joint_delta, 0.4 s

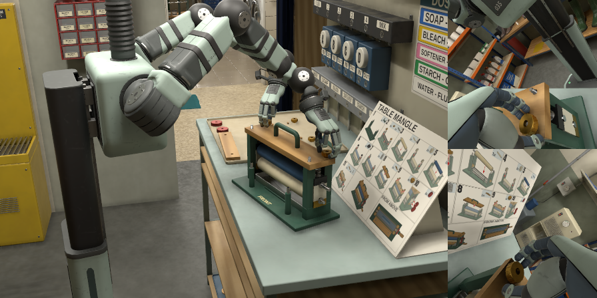R joints 133 -15 16 90 51 -37 65, 530 -198 1060, -3 -1 -100, 22 -98 1, 35, tips 11 16 104, 21 64 105, 5 63 105, -9 35 50. L joints 119 11 20 72 -26 -75 -104, 491 98 1057, -4 -2 -100, 70 71 -5, 35, tips 14 -16 104, 20 -63 105, 5 -62 105, -9 -35 49. Torso joints 816. Base. Camera -152 -1341 1605, 30 88 -38, 94 -34 -3

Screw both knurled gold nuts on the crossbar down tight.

R510505504523486528487501t500498500i499501500m500500500r500499505 L506509501512507519514502t499501500i500499500m501499500r501502505 B500500500
